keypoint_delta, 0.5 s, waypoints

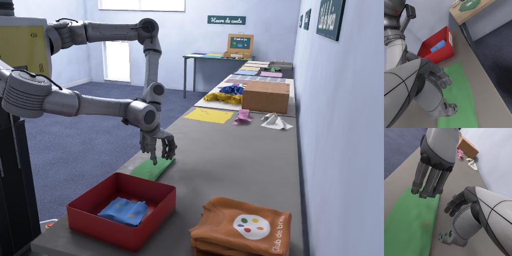R -108 500 1078, 0 100 1, 56 0 83, 46, tips 14 20 134, 25 82 135, 6 82 135, -12 82 131. L -171 498 1186, 0 100 0, 8 0 100, 45, tips 14 -20 134, 24 -81 135, 6 -82 135, -12 -82 131. Base. Camera 586, 1 33 94, 100 -3 0

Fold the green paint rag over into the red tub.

R503514541514501490488501513t500500500i500500500m500500500r500500500 L475515467513500492483499507t500500500i500500500m500500500 B500500500
